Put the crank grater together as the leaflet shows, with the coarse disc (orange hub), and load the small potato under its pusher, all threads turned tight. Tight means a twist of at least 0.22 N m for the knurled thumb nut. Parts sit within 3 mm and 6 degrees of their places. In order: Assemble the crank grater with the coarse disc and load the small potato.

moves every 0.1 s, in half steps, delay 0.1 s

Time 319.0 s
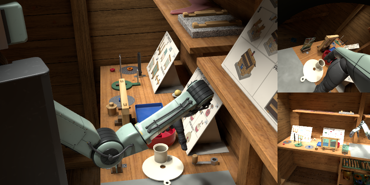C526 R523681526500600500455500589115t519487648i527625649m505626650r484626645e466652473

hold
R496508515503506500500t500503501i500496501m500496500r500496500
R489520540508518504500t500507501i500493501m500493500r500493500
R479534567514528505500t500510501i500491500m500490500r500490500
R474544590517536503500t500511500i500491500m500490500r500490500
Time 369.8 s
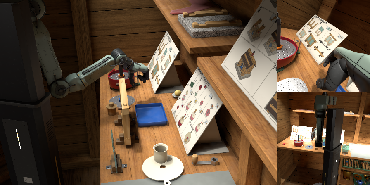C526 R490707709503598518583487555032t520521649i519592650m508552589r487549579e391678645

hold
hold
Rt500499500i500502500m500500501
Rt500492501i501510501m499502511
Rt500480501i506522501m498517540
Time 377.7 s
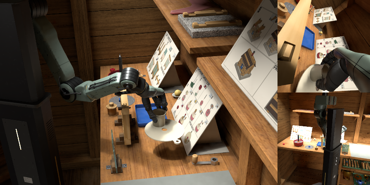C526 R511692598533593485543499590049t520518649i531586650m508586650r487552567e414670617

R475462616502474499500
R474464618503474500500
R469466618503476500500
R467468618502478499500
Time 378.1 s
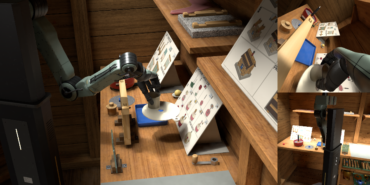C526 R507684621536593491528499596049t520518649i531586650m508586650r487552567e413672623

R465470616502478499500
R464472617503478500500
R461472617504478499500
R458474616503478500500
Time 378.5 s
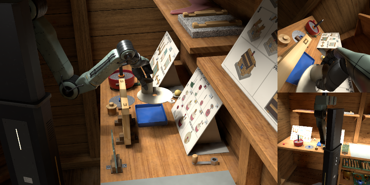C526 R498677651538592498510498600049t520518649i531586650m508586650r487552567e410674632

R458476616503478500500
R458476616502478499500
R454476614502478499500
R453476616503478500500
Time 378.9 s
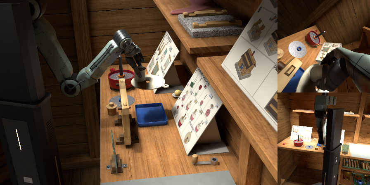C526 R489672676538592504493498600049t520518649i531586650m508586650r487552567e409674640

R451478614503478500500
R453478613503478500500
R450478612503476500500
R449478613503476500500
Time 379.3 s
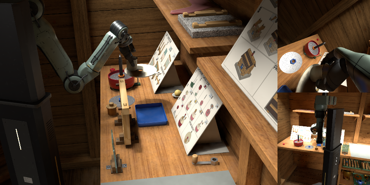C526 R480668699537592510479498598049t520518649i531586650m508586650r487552567e410674647

R447480612503478500500
R445482611503476500500
R442482611500476500500
R442482611500476500500
